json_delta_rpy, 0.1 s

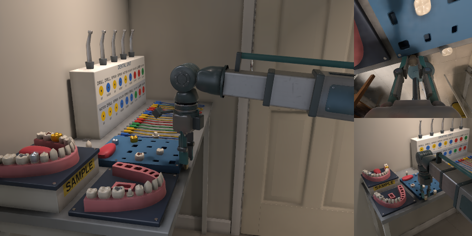R 665 -77 889, 0 0 -100, -27 -96 0, 21. Base. Camera 538 674 1241, 19 -94 -30, -98 -20 -1

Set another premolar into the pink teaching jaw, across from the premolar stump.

{"arm": {"position": {"x": 3.3, "y": 3.8, "z": 14.9}, "rotation": {"roll": 0.0, "pitch": 0.0, "yaw": -0.5}, "grip": 0.20}}
